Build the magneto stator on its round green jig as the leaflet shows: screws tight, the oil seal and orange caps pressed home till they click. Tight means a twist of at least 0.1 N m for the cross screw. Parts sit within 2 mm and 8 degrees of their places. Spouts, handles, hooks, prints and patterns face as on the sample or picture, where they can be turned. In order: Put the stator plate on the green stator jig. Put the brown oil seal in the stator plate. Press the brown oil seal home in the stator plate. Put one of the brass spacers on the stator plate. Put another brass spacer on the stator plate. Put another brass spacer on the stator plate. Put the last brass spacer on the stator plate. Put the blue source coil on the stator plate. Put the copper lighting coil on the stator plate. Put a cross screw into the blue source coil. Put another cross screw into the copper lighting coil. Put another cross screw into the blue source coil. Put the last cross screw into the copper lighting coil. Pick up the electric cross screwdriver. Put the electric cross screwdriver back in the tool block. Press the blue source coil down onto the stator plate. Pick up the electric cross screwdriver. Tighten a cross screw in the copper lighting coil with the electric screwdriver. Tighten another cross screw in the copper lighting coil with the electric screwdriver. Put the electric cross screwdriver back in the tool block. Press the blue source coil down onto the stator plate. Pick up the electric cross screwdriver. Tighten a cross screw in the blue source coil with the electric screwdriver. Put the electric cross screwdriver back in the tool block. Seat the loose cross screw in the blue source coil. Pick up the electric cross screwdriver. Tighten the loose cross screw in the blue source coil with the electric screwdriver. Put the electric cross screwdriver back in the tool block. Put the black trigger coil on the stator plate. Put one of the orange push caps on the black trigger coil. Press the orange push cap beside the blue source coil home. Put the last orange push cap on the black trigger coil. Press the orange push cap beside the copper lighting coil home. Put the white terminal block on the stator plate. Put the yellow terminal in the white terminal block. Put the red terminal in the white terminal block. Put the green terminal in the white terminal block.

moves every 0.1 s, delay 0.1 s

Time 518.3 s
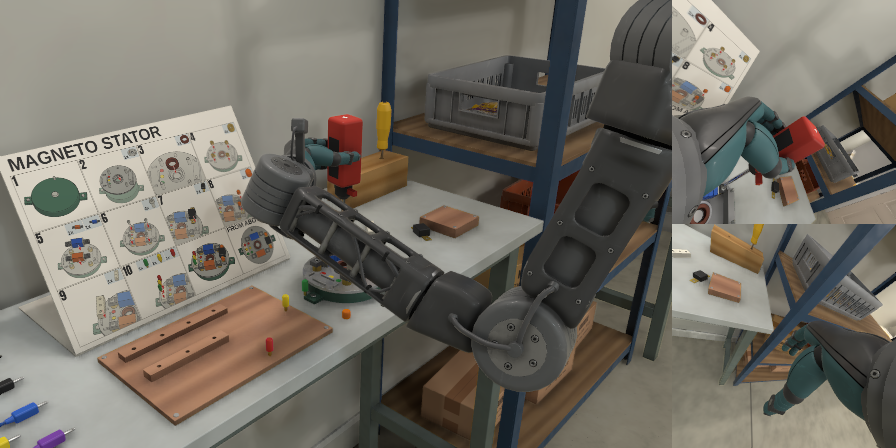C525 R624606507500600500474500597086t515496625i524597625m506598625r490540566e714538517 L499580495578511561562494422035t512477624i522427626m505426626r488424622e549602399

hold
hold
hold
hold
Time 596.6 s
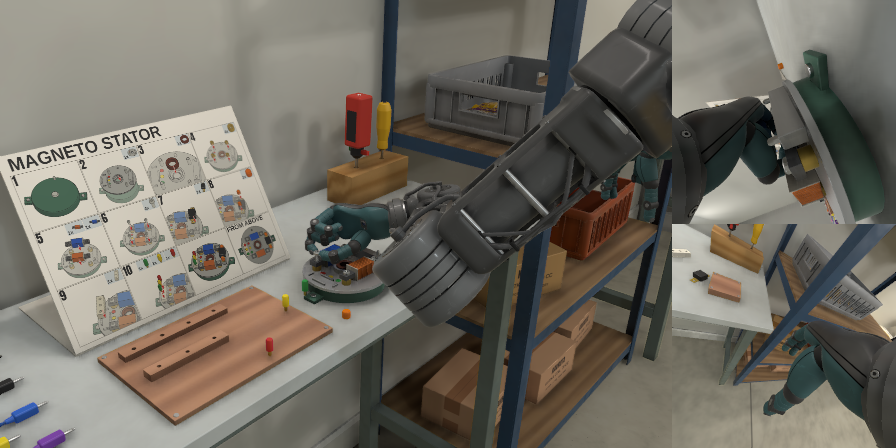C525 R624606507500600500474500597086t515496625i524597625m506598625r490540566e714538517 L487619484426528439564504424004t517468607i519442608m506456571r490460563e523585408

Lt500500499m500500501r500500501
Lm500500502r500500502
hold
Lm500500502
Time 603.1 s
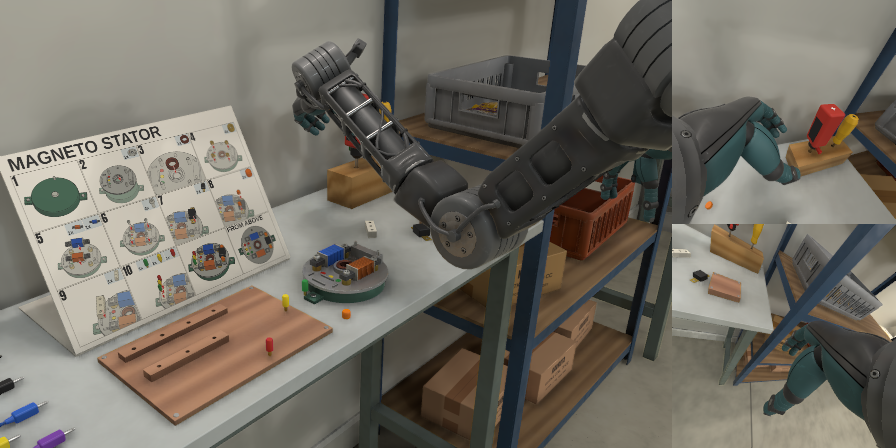C525 R624606507500600500474500597086t515496625i524597625m506598625r490540566e714538517 L498584550550570552571502429061t515491624i521415625m504415625r488415621e546589446

L502502519513500487500e505498507
L503502520513500487500e501499503
L503503519513500487500e498498501
L503503519513499487500e498498501
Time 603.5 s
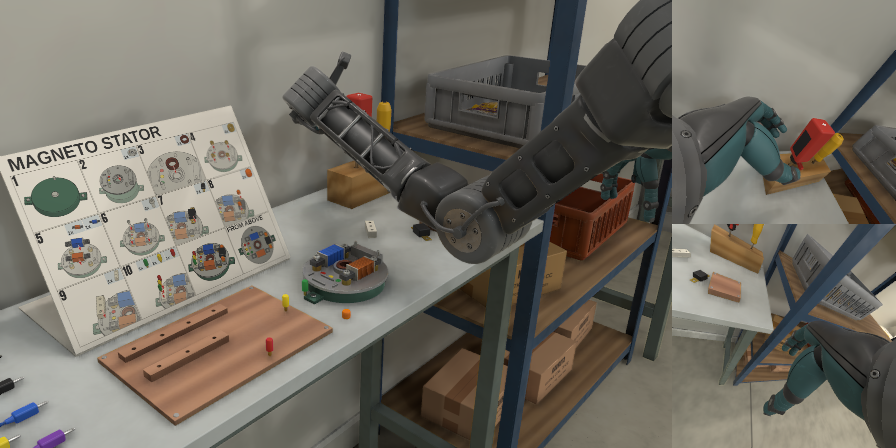C525 R624606507500600500474500597086t515496625i524597625m506598625r490540566e714539517 L500584559562547563571501429061t515491624i521415625m504415625r488415621e546588448

L503503520513499487500e498496503
L504505520513500487500e498495505
L503507520513500486500e500493510
L502513517511500489500
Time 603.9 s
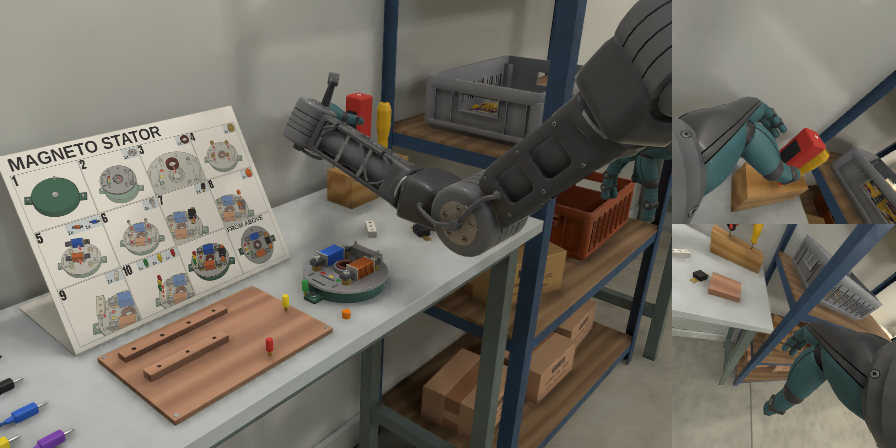C525 R624606507500600500474500597086t515496625i524597625m506598625r490540566e714538517 L501585568569522570571501430061t515491624i521415625m504415625r488415621e546585450

L502519512507499492500
L502518506504499496500
hold
L500502500
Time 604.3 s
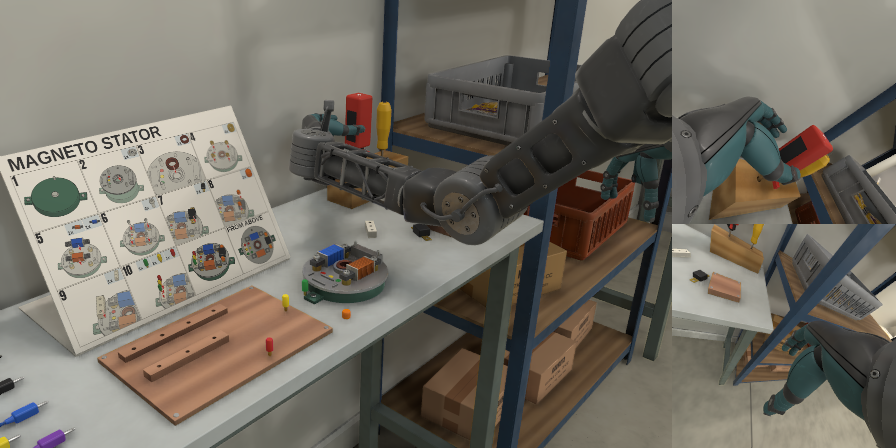C525 R624606507500600500474500597086t515496625i524597625m506598625r490540566e714538517 L502591571569511571572501430061t515491624i521415625m504415625r488415621e547584454

hold
hold
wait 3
L505500505
L510500511
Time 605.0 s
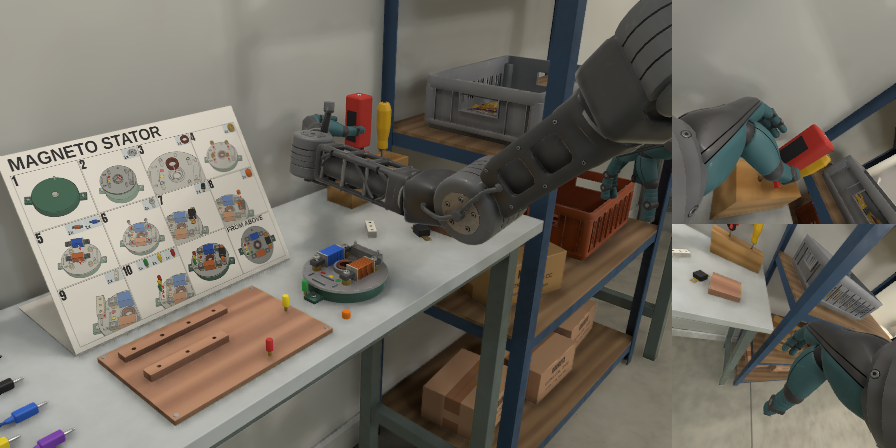C525 R624606507500600500474500597086t515496625i524597625m506598625r490540566e714538517 L502591571569511571572501430061t515491624i521415625m504415625r488415621e547584454

L513499513
L511499512
L509500509
L507500506
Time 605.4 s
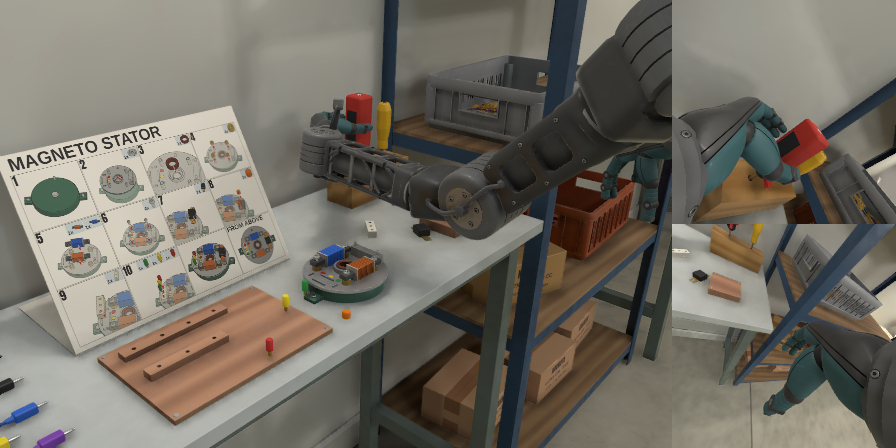C525 R624606507500600500474500597086t515496625i524597625m506598625r490540566e714538517 L507591576569511571572501430061t515491624i521415625m504415625r488415621e549582457

L504500503
hold
hold
Lt500495500i500505500m500505500r500505500
hold
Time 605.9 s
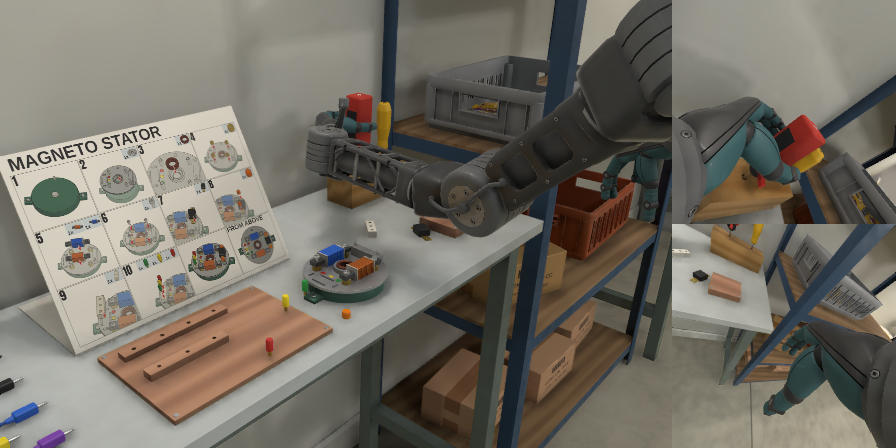C525 R624606507500600500474500597086t515496625i524597625m506598625r490540566e714538517 L508591577569511571572501430061t515491624i521415625m504415625r488415621e550582457

Lt500495500i500505500m500505500r500505500
Lt500496500i500505500m500505500r500505500
Lt500496500i500505500m500505500r500505500
Lt500496500i500505500m500505500r500505500
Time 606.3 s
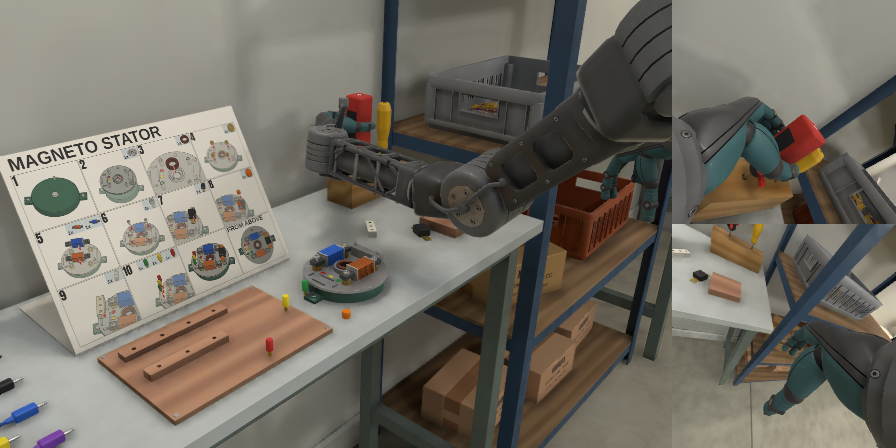C525 R624606507500600500474500597086t515496625i524597625m506598625r490540566e714538517 L508591577569511571572501430048t515485624i521422625m504422625r488422621e550582457

Lt500496500i500505500m500505500r500505500
Lt500496500i500505500m500505500r500505500
Lt500496500i500505500m500505500r500505500
Lt501492499i500504499m500502499r500501500
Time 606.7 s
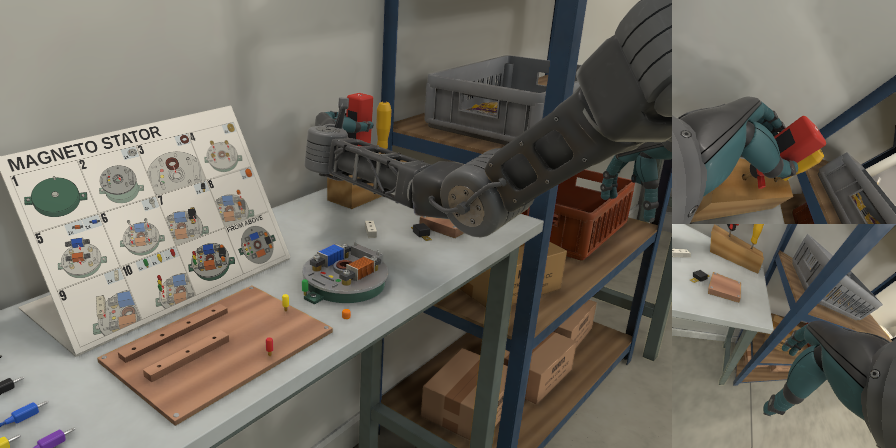C525 R624606507500600500474500597086t515496625i524597625m506598625r490540566e714538517 L508591577569511571572501430040t515482625i521427625m504427626r488427622e550582457

Lt502474494i500512497m500506498r500503499
Lt504458485i499521494m501511496r500505499
Lt505455481i499524492m501513495r500507499
Lt505455481i499527491m501516495
Lm500516495
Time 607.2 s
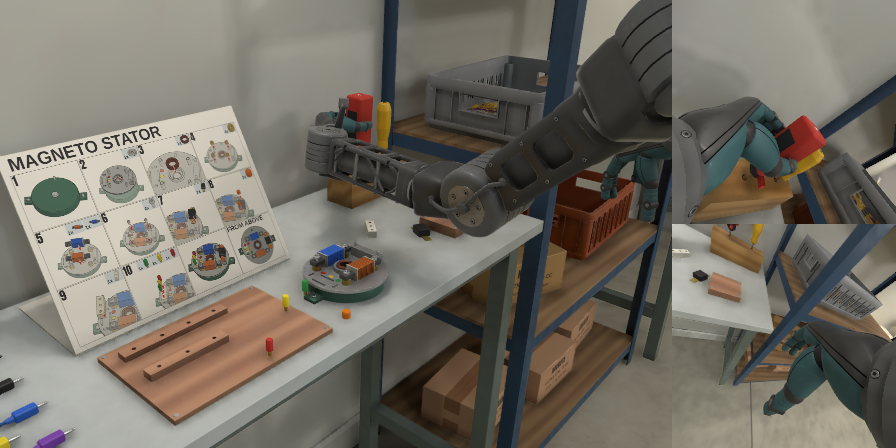C525 R624606507500600500474500597086t515496625i524597625m506598625r490540566e714538517 L508591577569511571572501430035t515479624i520429625m504428625r487428622e550582457

Lr501508498
hold
L500500500t505457482i500526492
L500499500t504459483i500524492m501514495r500507498
L500497500t504460485i500523493
L500494500t504462485m501513496r500506499
L500490500t504463486i500522493
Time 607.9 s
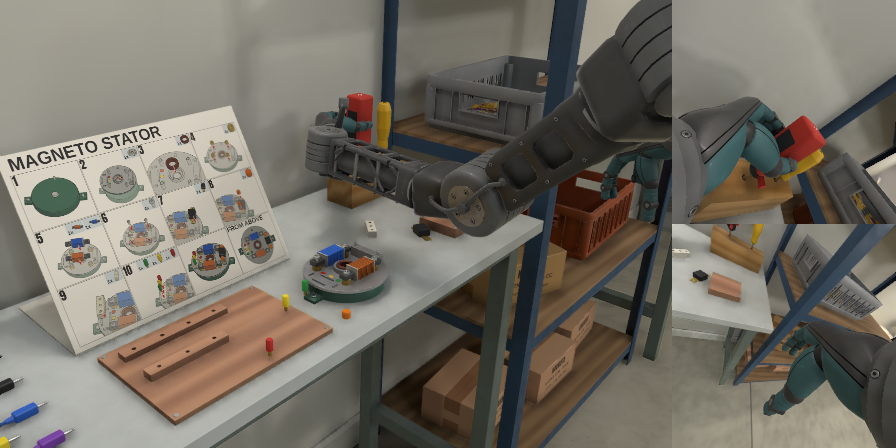C525 R624606507500600500474500597086t515496625i524597625m506598625r490540566e714538517 L508590577569511571572501430036t514479624i520429625m504428625r487428621e550582457

L500486501
L500484501t504463487i500521494
L499482500e495500497
L499481500t504464487m500512496e491501493
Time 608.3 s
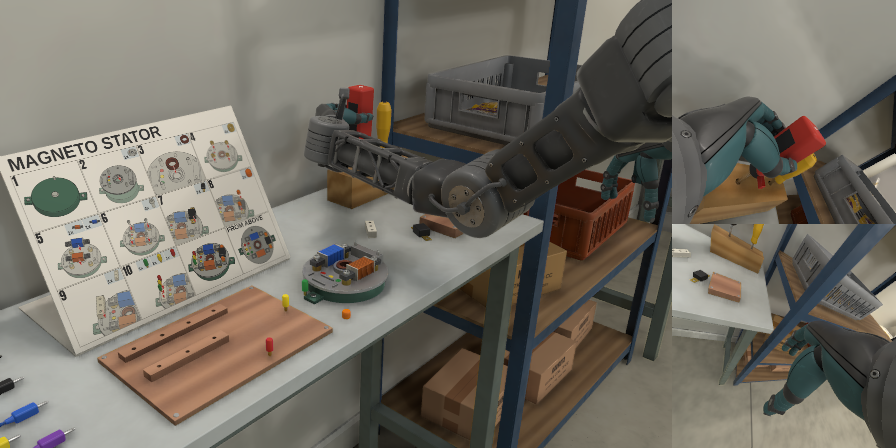C525 R624606507500600500474500597086t515496625i524597625m506598625r490540566e714538517 L508585577569511571572501430036t515479624i521429625m504428625r487428622e549583456

L499481500e489501493
L500481500e492500496
L500482500
L500484500
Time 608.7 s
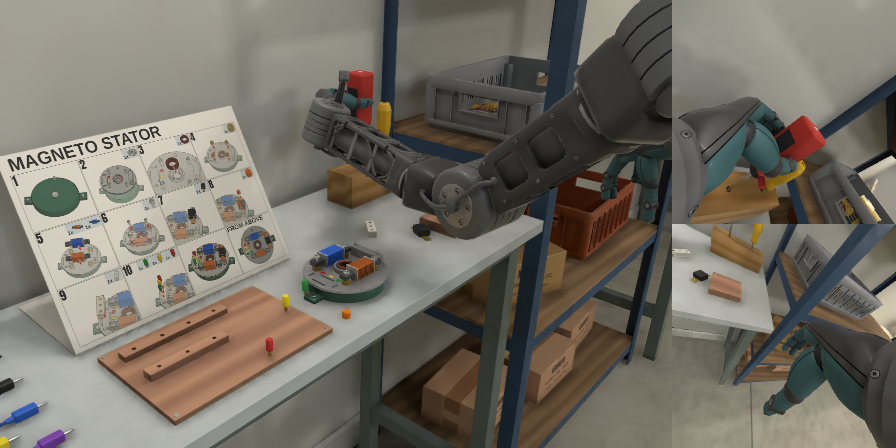C525 R624606507500600500474500597086t515496625i524597625m506598625r490540566e714538517 L508577577569512571572501430036t515479624i521429625m504428625r487428622e546583454

L500488500
L500491501
L500495501
hold
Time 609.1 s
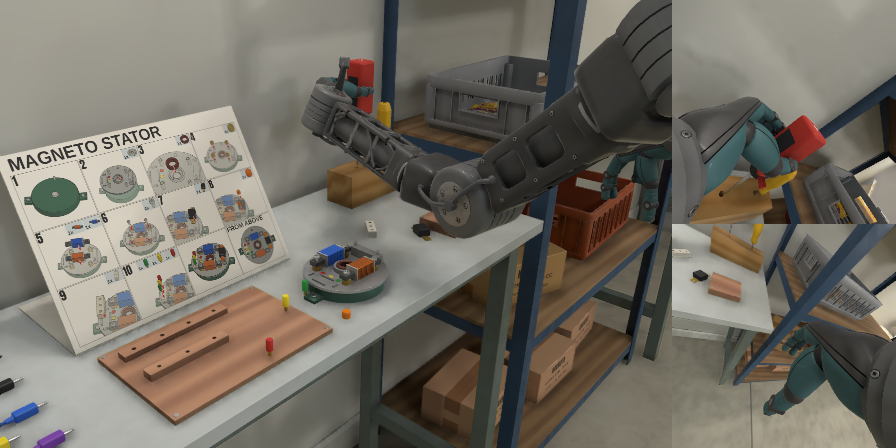C525 R624606507500600500474500597086t515496625i524597625m506598625r490540566e714538517 L508573577569511571572501430036t515479624i521429625m504428625r487428622e545582454

hold
hold
L499488497
L498477492
L494478477
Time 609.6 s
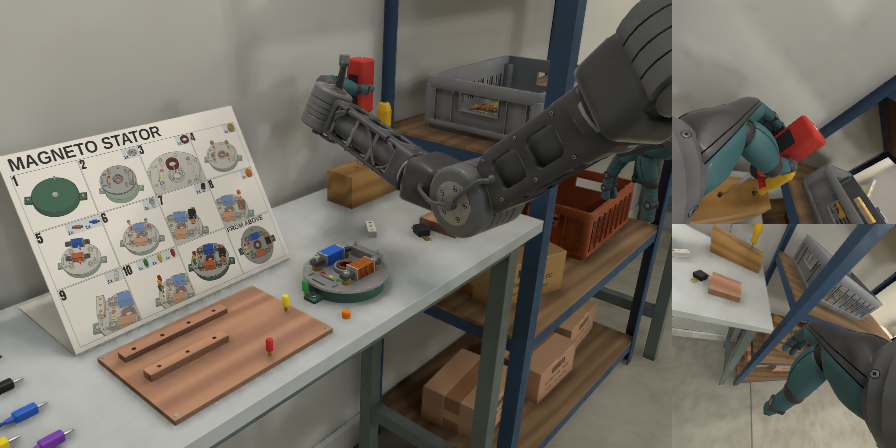C525 R625606507500600500474500597086t515496625i524597625m506598625r490540566e714538517 L508569576569511571572501430036t515479624i521429625m504428625r487428622e545583453

L491487461t502464487
L489495450
L489498448
L489499448
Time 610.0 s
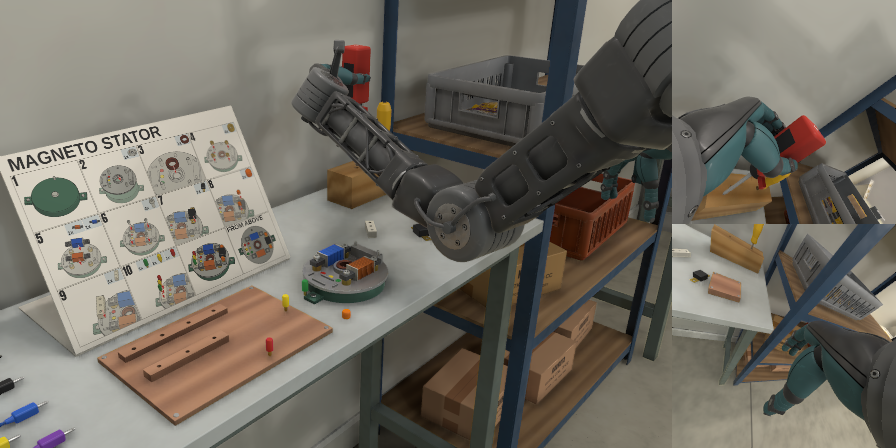C525 R624606507500600500474500597086t515496625i524597625m506598625r490540566e714538517 L504564560569512571572501430036t515479624i521429625m504428625r487428622e543591440

L489500448501501499500
L488500447
L488500447
L488499447
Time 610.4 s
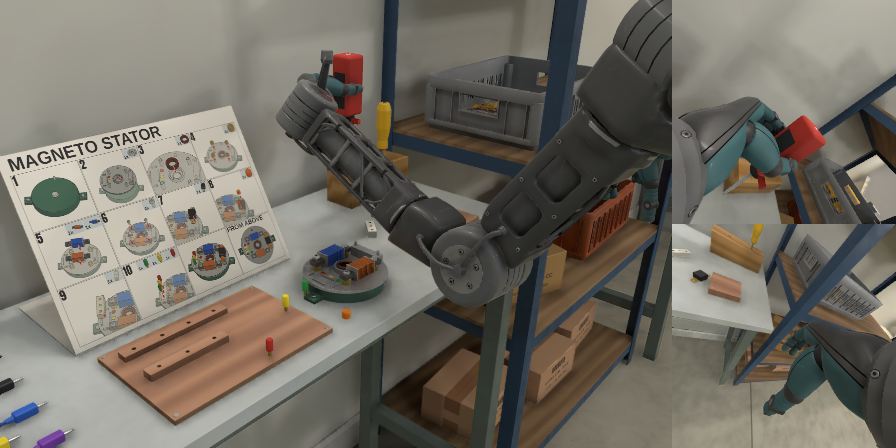C525 R624606507500600500474500597086t515496625i524597625m506598625r490540566e714538517 L500564537569511571572501430036t515479624i521429625m504428625r487428622e543597425

L488500447
L488500447
L488500448
L488499448e505504474
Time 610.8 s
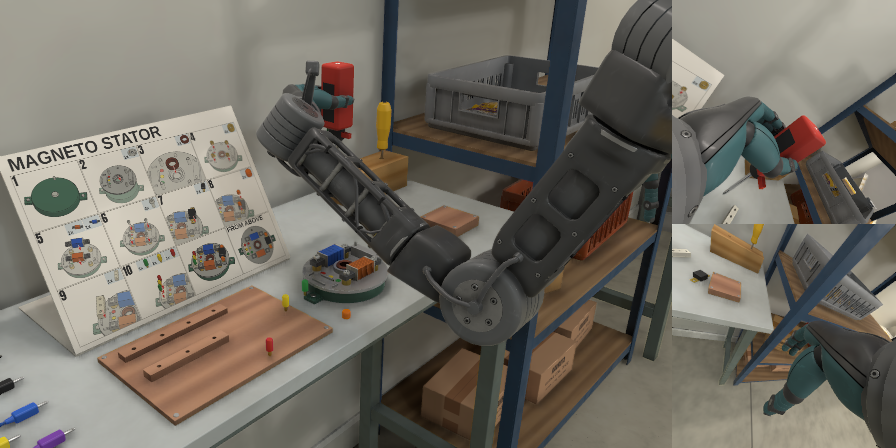C525 R624606507500600500474500597086t515496625i524597625m506598625r490540566e714538517 L495564515569511571571501430036t515479624i521429625m504428625r487428622e544599411

L488500448e506503476
L488503449
L489508453
L491517463
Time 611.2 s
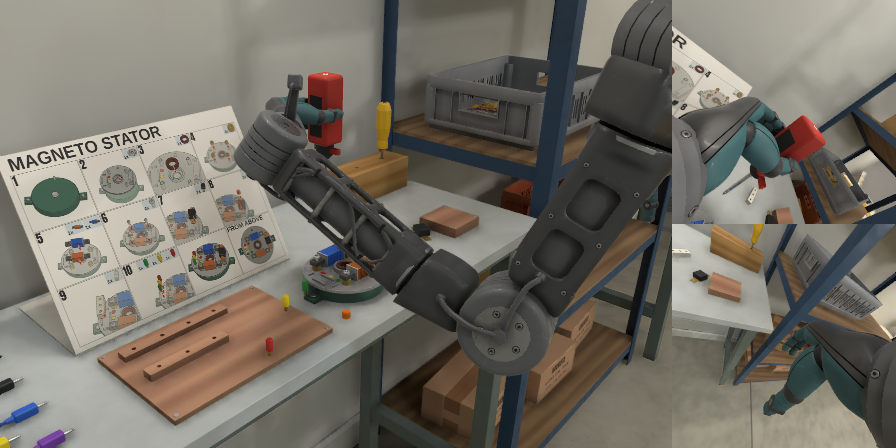C525 R624606507500600500474500597086t515496625i524597625m506598625r490540566e714538517 L490565493569511571571502430036t515479624i521429625m504428625r487428622e546600401

L494525475r501507498
L497527488
L499524496
L500514499
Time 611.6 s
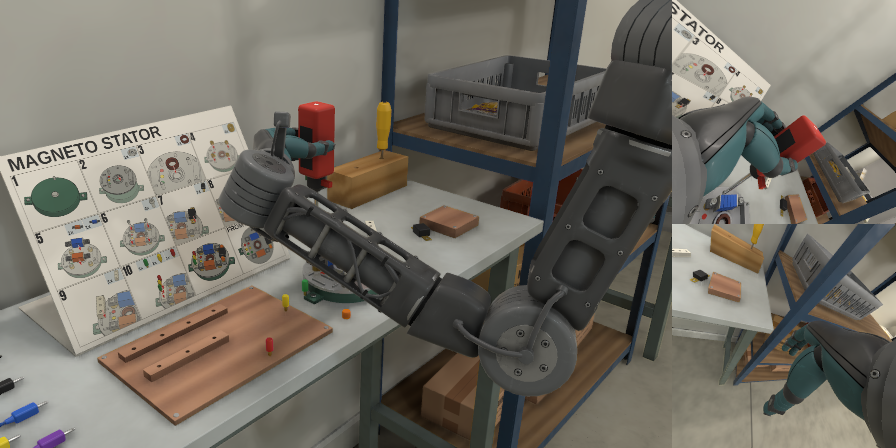C525 R624606507500600500474500597086t515496625i524597625m506598625r490540566e714538517 L488575484570511571571502430036t515479624i521429625m504428625r488429622e550602397

hold
hold
hold
hold
hold
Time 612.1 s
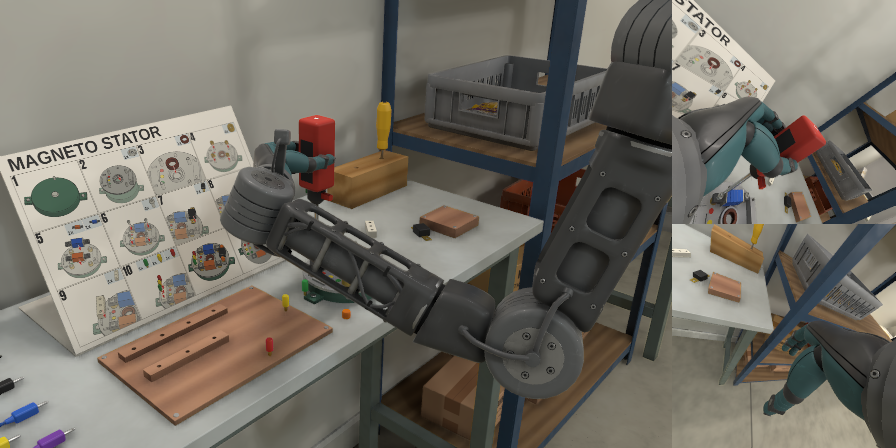C525 R624606507500600500474500597086t515496625i524597625m506598625r490540566e714538517 L488577483570511571571502430036t515480624i521429625m504428625r488429621e551602397

hold
Lt501464488r501506498
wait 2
L499500500
Li499520494r500505499
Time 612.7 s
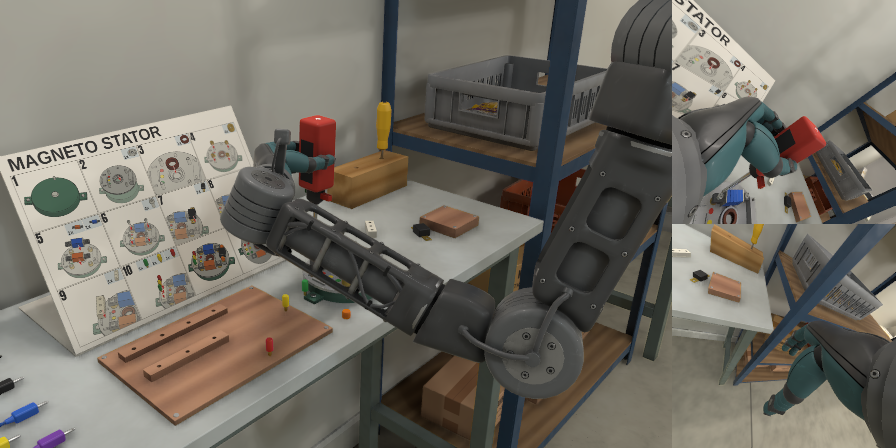C525 R624606507500600500474500597086t515496625i524597625m506598625r490540566e714538517 L488577483570511571571502430036t514480625i521429625m504429625r488428621e551602397

L499501500501500499500
hold
L500501501
hold
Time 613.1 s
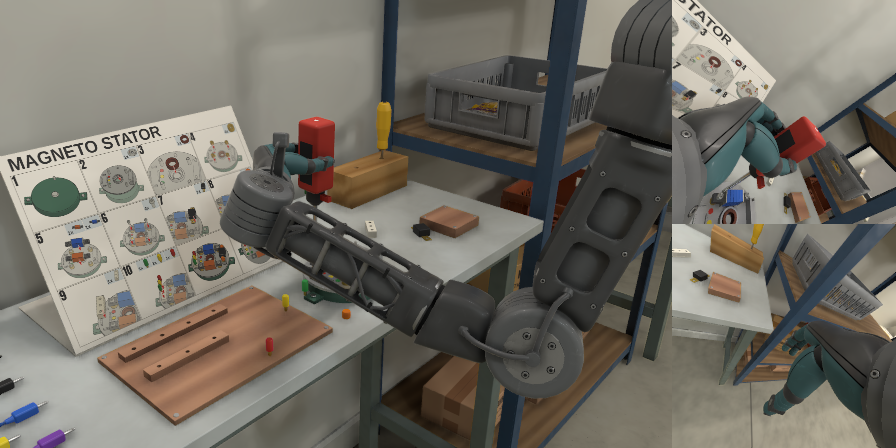C525 R624606507500600500474500597086t515496625i524597625m506598625r490540566e714538517 L488578483570510571571502430036t514480625i520429625m504429625r488428621e551602398

hold
hold
Lt504464487
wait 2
Lt503466489i500519495m501511497
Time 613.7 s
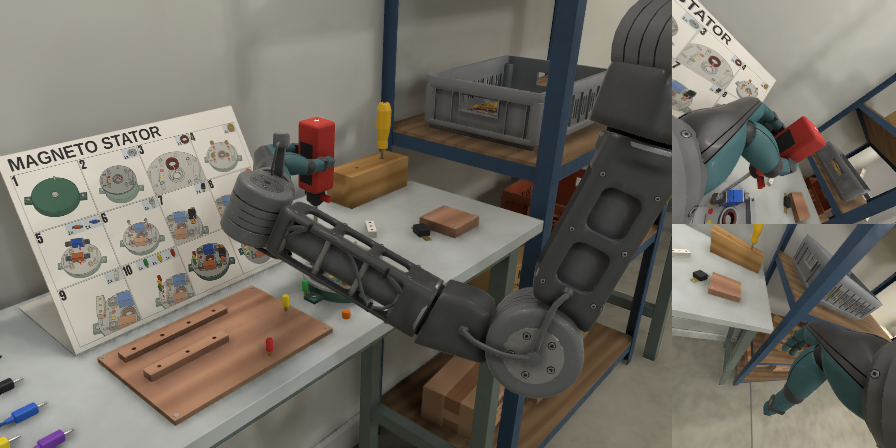C525 R624606507500600500474500597086t515496625i524597625m506598625r490540566e714538517 L488578484570510571571502430036t514480624i521429625m504428625r488428621e551602398

Lt503467489i500518495
Lt503468490m501510497
Lt503469490i499517495
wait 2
Lt502470491i500517496
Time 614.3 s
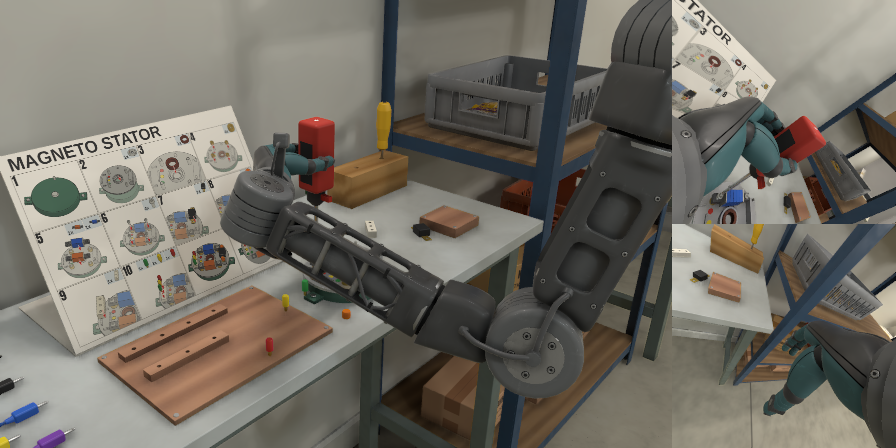C525 R624606507500600500474500597086t515496625i524597625m506598625r490540566e714538517 L488578484570510571571502430036t515480624i520429625m504428625r488428621e551602398

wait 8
L500500500
L501500500
hold
L501500500
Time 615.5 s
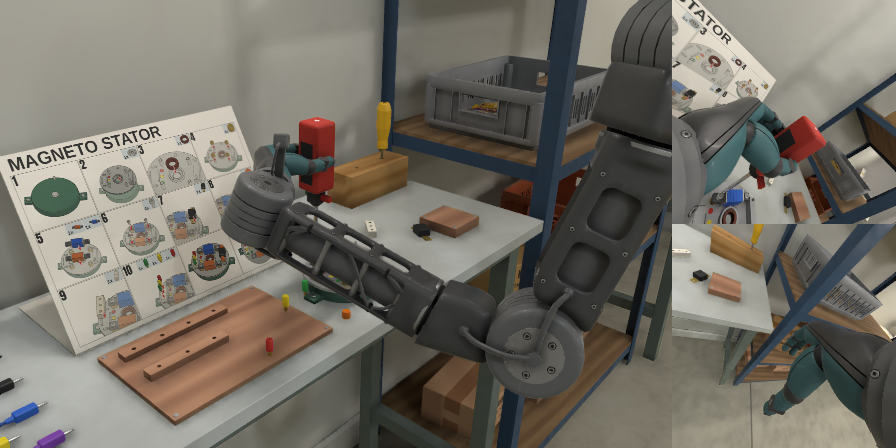C525 R624606507500600500474500597086t515496625i524597625m506598625r490540566e714538517 L489578483570510571571502430036t515480624i520429626m504428625r488428621e551602398

hold
L500499500
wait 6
L500500500
hold
L500501500
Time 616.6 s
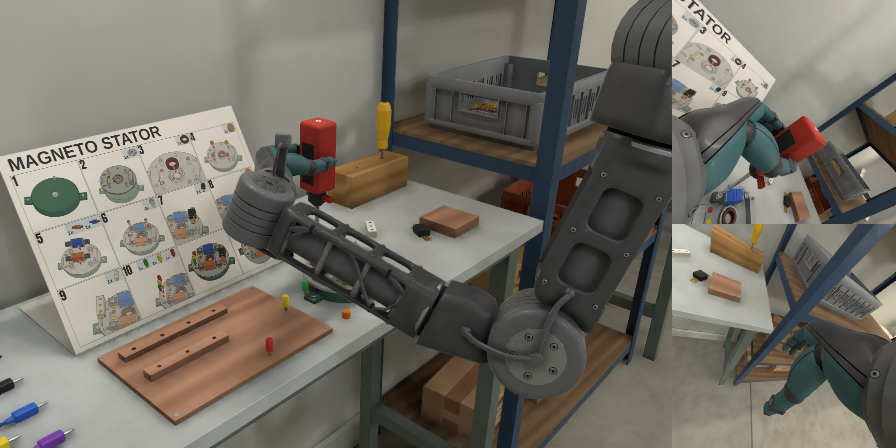C525 R624606507500600500474500597086t515496625i524597625m506598625r490540566e714538517 L489578483570510571571502430036t515480624i520429626m504428625r488428621e552602398

L500501500
L500501500
L500501500
L500501500
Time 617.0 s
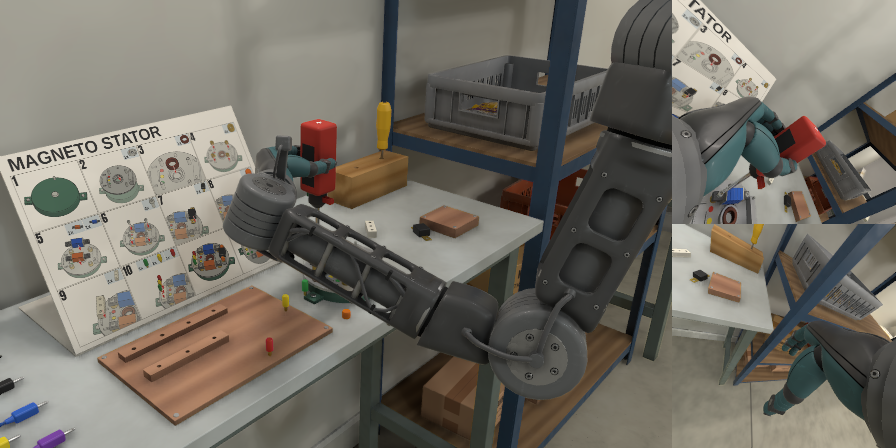C525 R624606507500600500474500597086t515496625i524597625m506598625r490540566e714538517 L489579483570510571571502430036t515480624i520429626m504428625r488428621e552602398

L500501500
hold
hold
hold
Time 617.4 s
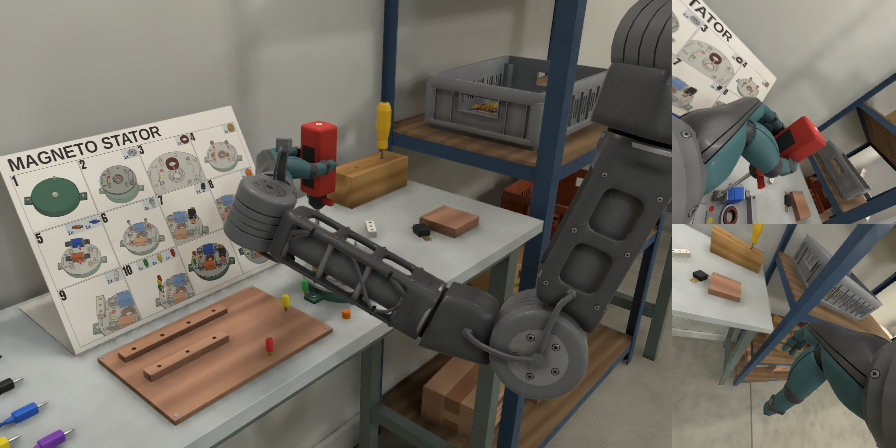C525 R624606507500600500474500597086t515496625i524597625m506598625r490540566e714538517 L489579483570510571571502430036t515480624i520429626m504428625r488428621e552602398

hold
L500500500t505459484i500523492m500513496r501506499
L500501500t505455481i500526491m500514495r501507498
L500502500m500515495
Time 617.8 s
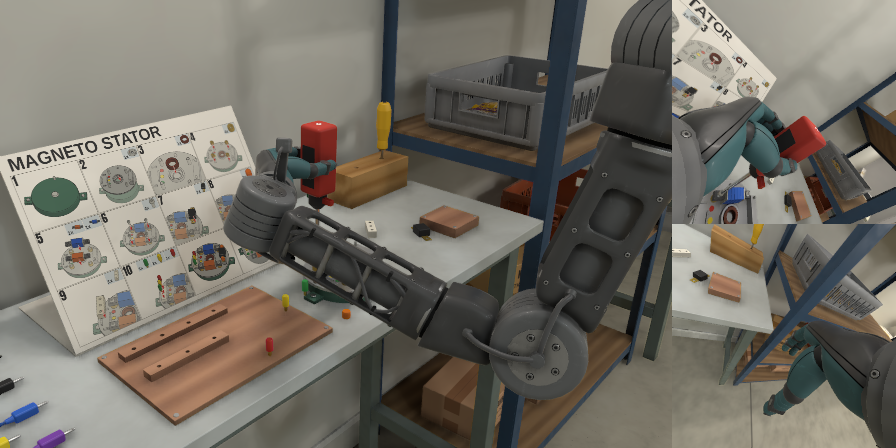C525 R624606507500600500474500597086t515496625i524597625m506598625r490540566e714538517 L489580483570510571571502430036t515480624i521429625m504429625r488428621e552602398

L500503499
L500504499
L501505499t504455480r500506499
hold
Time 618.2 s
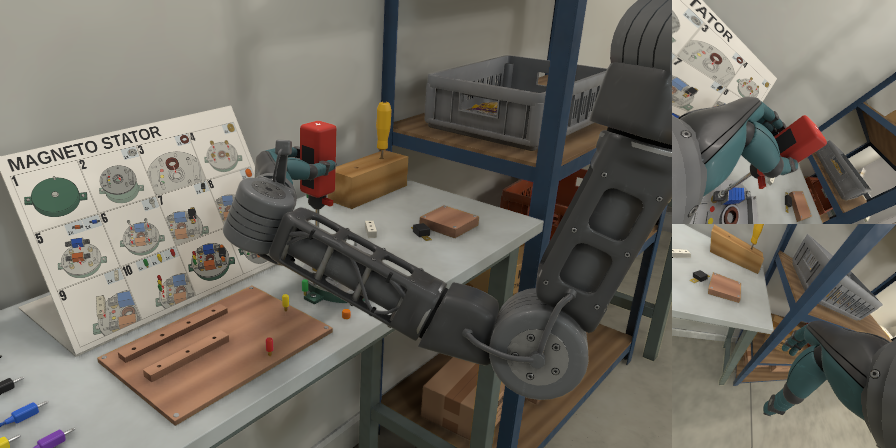C525 R624606507500600500474500597086t515496625i524597625m506598625r490540566e714538517 L489580483570510571571502430035t516479624i522429625m504429625r489429621e553603398

hold
hold
hold
hold
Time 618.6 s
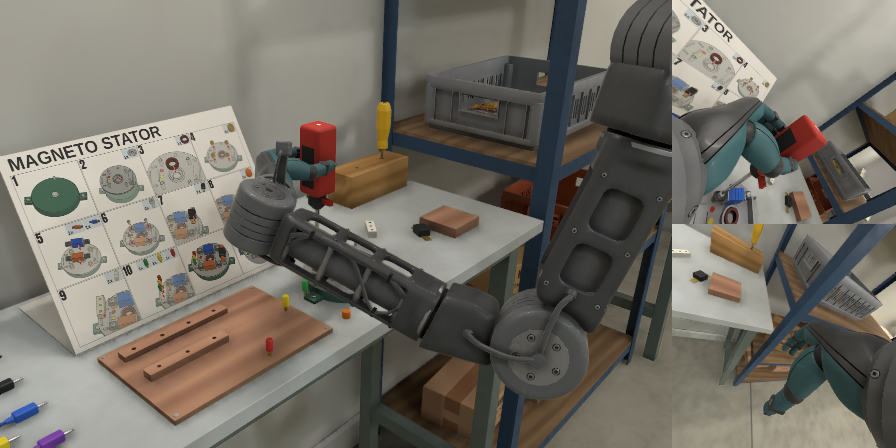C525 R624606507500600500474500597086t515496625i524597625m506598625r490540566e714538517 L489580483570510571571503430035t516479624i522429625m504429625r488428621e553603398

hold
L501504500
hold
hold
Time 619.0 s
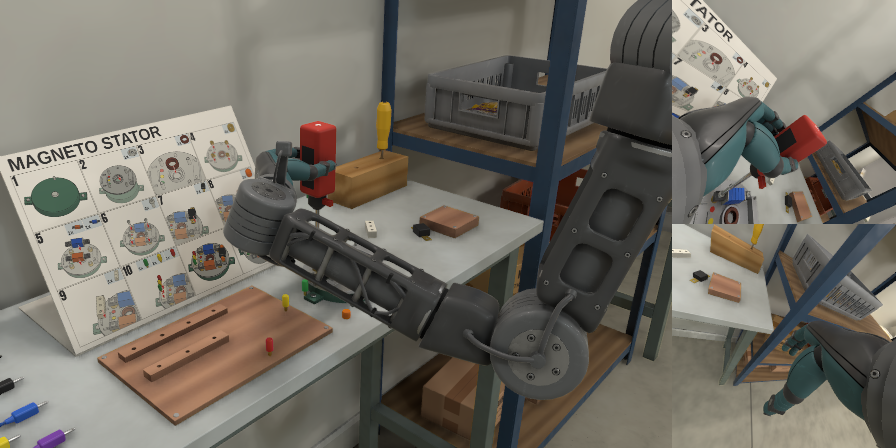C525 R624606507500600500474500597086t515496625i524597625m506598625r490540566e714538517 L489580483570510571571503430035t516479624i522429625m504429625r488428621e553603398

L501504499
hold
hold
hold
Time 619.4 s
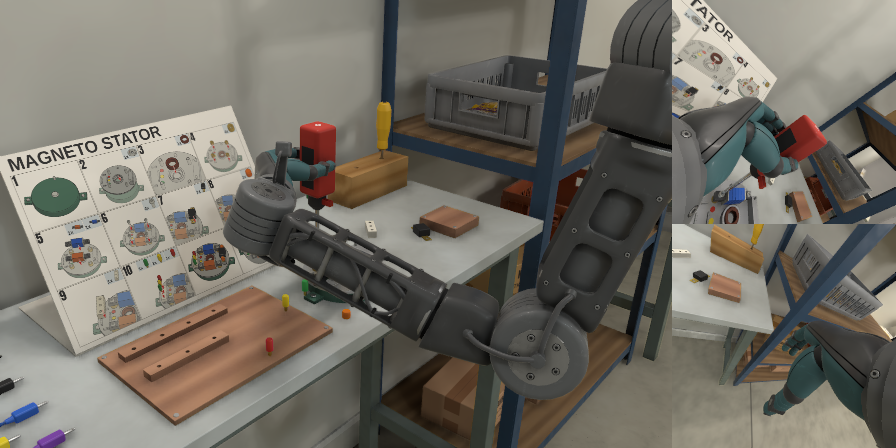C525 R624606507500600500474500597086t515496625i524597625m506598625r490540566e714538517 L489580483570510571571502430035t516479624i522429625m504429625r488428621e553603398

hold
hold
hold
L501504500
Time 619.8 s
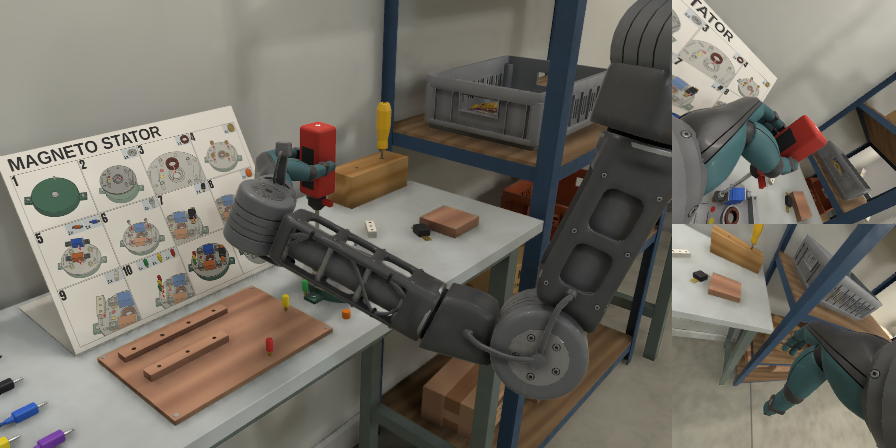C525 R624606507500600500474500597086t515496625i524597625m506598625r490540566e714538517 L489580483570510571571502430035t516479624i522429625m504429625r488428621e553603398

Lt502455481r500507498
hold
hold
hold
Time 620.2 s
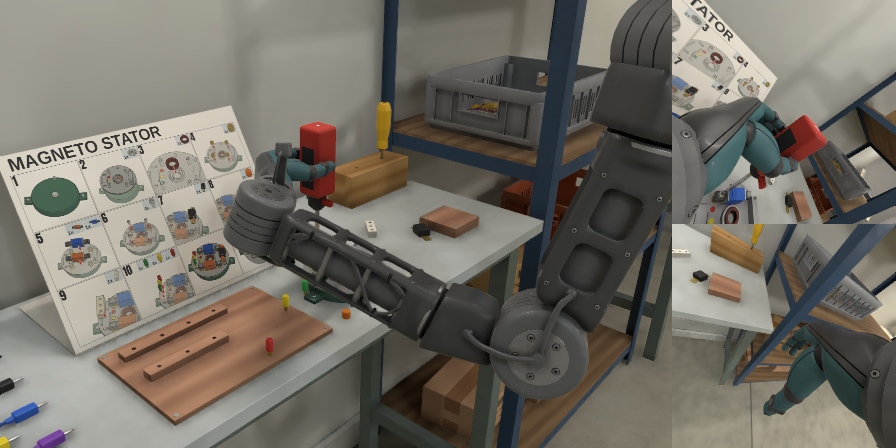C525 R624606507500600500474500597086t515496625i524597625m506598625r490540566e714538517 L489580483570510571571502430035t516479624i522429625m504429625r488429621e553603398

hold
hold
hold
L501504499
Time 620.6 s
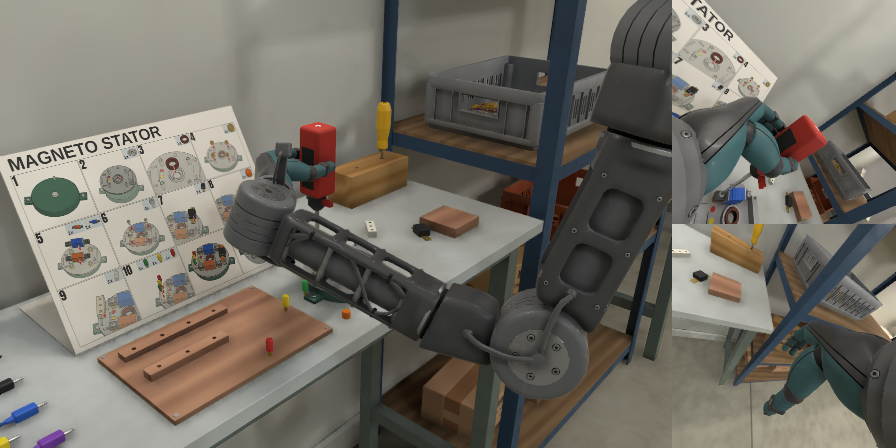C525 R624606507500600500474500597086t515496625i524597625m506598625r490540566e714538517 L489580483570510571571502430035t516479624i522429625m504429625r488429621e553603398

hold
hold
hold
hold
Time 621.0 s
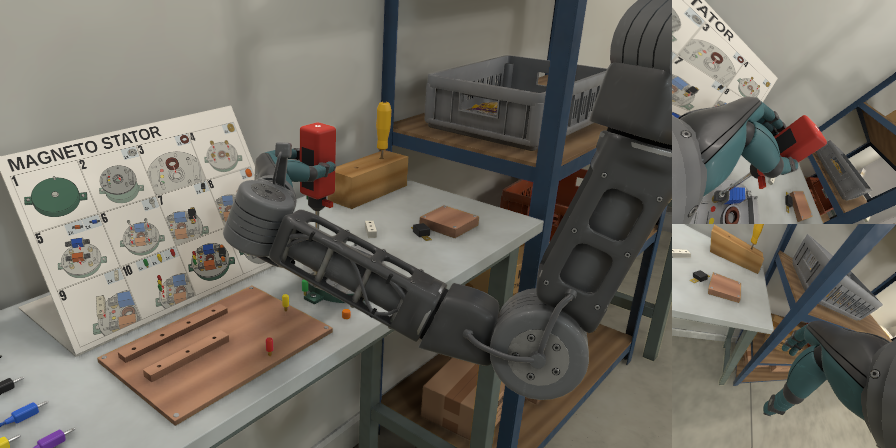C525 R624606507500600500474500597086t515496625i524597625m506598625r490540566e714538517 L489581483570510571571502430035t516479624i522429625m504429625r488429621e553603398

hold
hold
hold
hold
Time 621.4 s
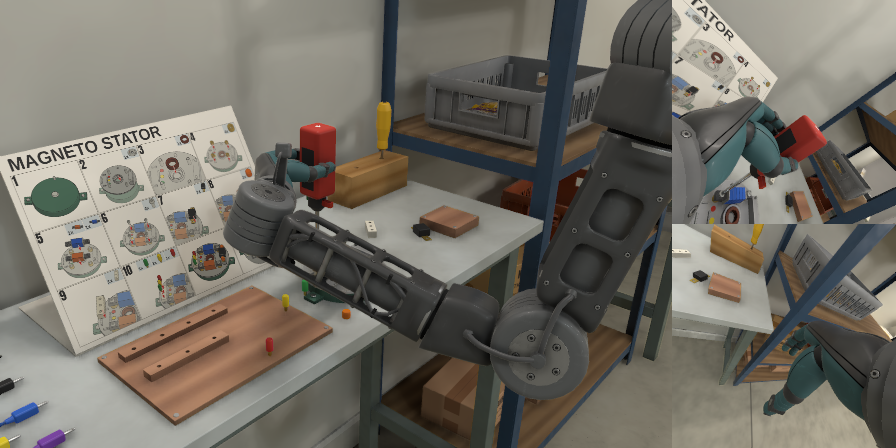C525 R624606507500600500474500597086t515496625i524597625m506598625r490540566e714538517 L489581483570510571571502430035t516479624i522429625m504429625r488429621e553603398

hold
L501504500
hold
hold
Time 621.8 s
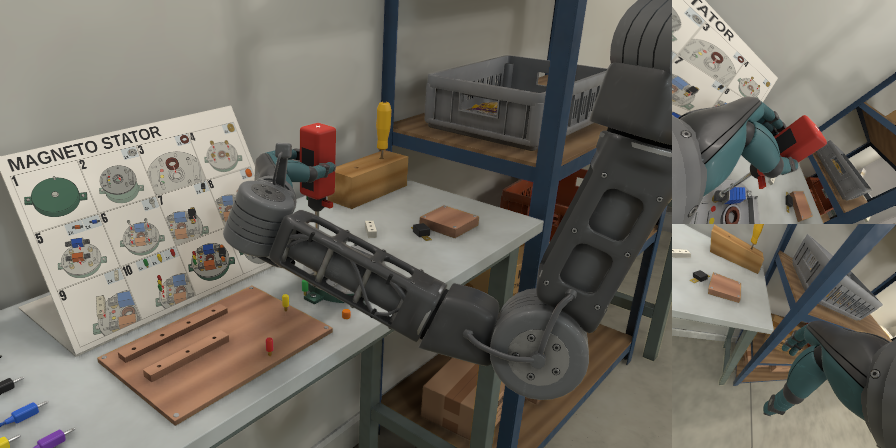C525 R624606507500600500474500597086t515496625i524597625m506598625r490540566e714538517 L489581483570510571571502430035t516479624i522429625m504429625r488429621e553603398

hold
hold
hold
Lt501455481i498527490m501515495
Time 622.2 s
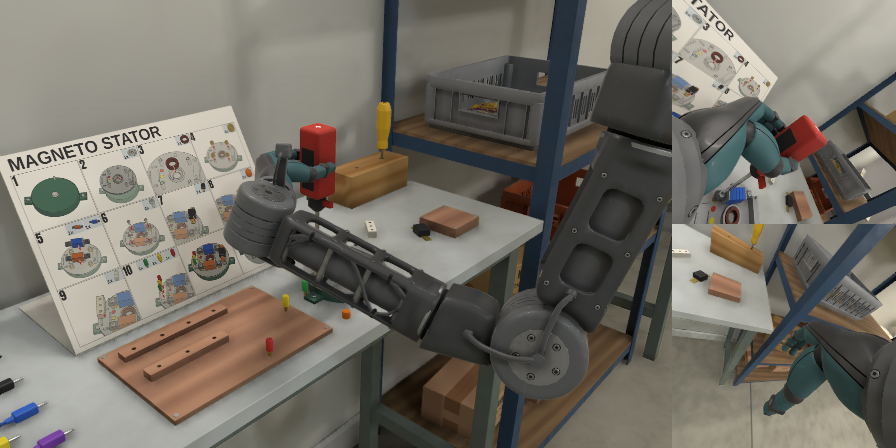C525 R624606507500600500474500597086t515496625i524597625m506598625r490540566e714538517 L489581483570510571571502430035t516479624i522429625m504429625r488429621e553603398

hold
hold
L501503499
hold
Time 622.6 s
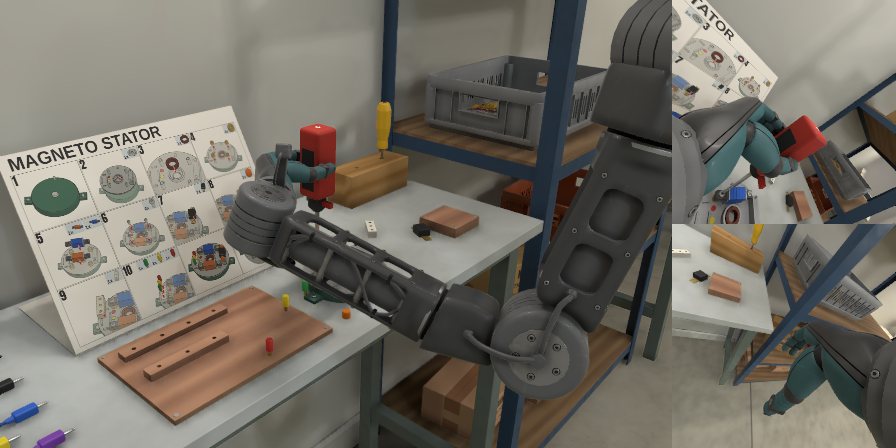C525 R624606507500600500474500597086t515496625i524597625m506598625r490540566e714538517 L489581483570510571571502430035t516479624i521429625m505429625r488429621e553603398

hold
hold
hold
hold
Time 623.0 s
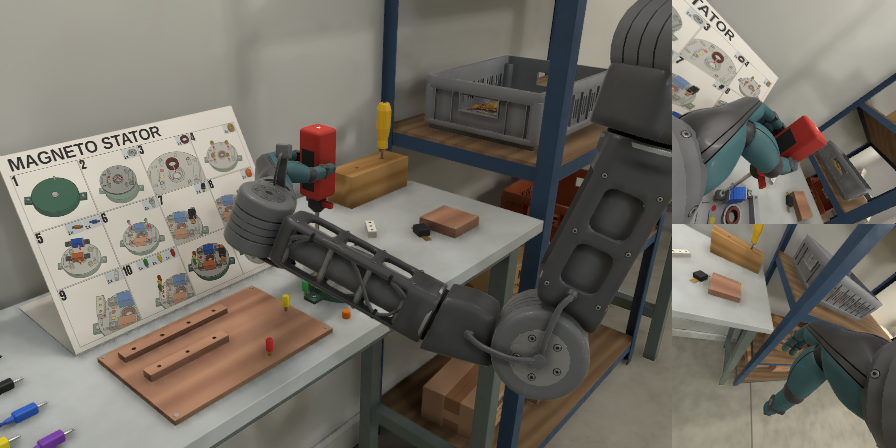C525 R624606507500600500474500597086t515496625i524597625m506598625r490540566e714538517 L489581483569510571572502430035t516480624i521430625m505429625r488429621e553603398

hold
Li499525491m500513496r501505499
L502504500
hold
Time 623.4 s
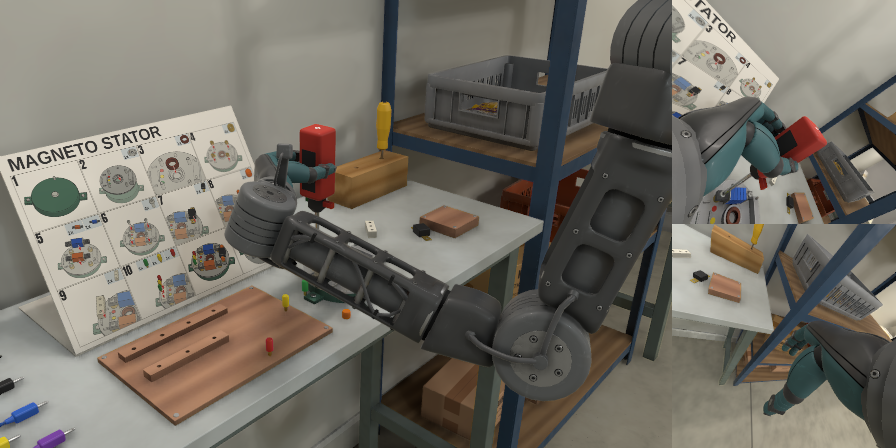C525 R624606507500600500474500597086t515496625i524597625m506598625r490540566e714538517 L488581483568510572573502431036t516481625i521431625m505430624r489430620e553603397

hold
L503501500500497499500
L504499499500492499500
L504499499500491500500t502453479i499524492e515504491
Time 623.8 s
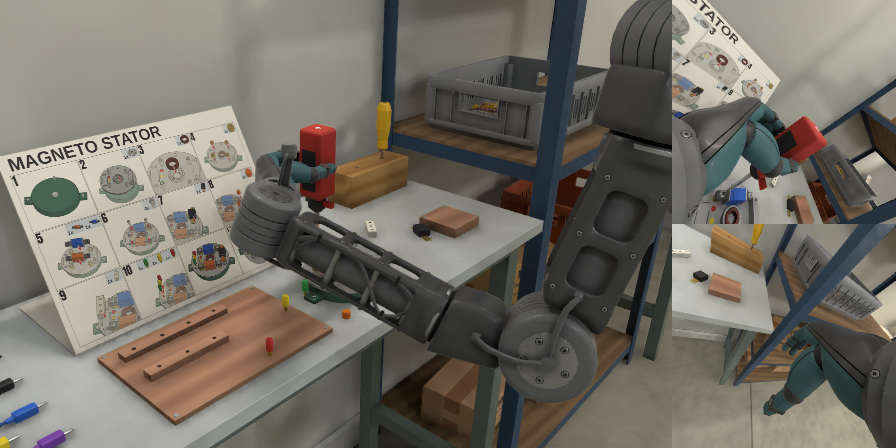C525 R624606507500600500474500597086t515496625i524597625m506598625r490540566e714538517 L489581483563509577577502436036t515481625i521431625m504430625r489430621e557604397

L502498499500492500500e510501484
L500497499500495500500e504498484
L501496499500497500500e500497487
L500496501e497497489
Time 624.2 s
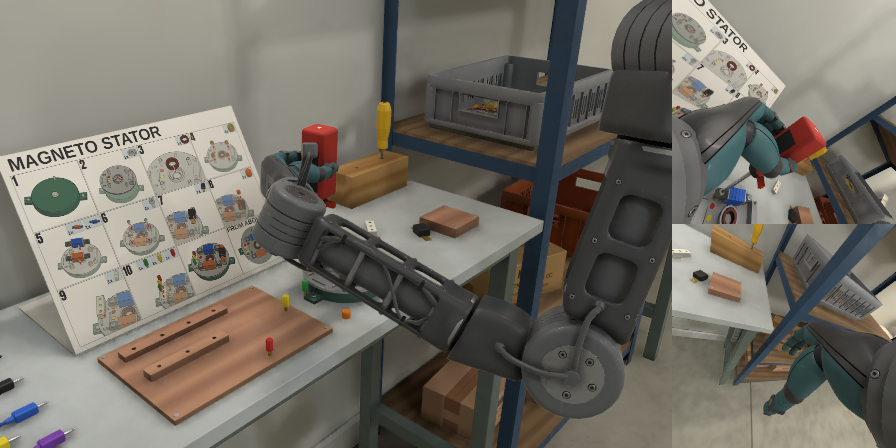C525 R624606507500600500474500597086t515496625i524597625m506598625r490540566e714538517 L489580483557510582582501443035t514480624i521430625m504429625r489428621e560604391

L500496501e495497491
Le497498495
hold
Lt506454480m500514495r500506499
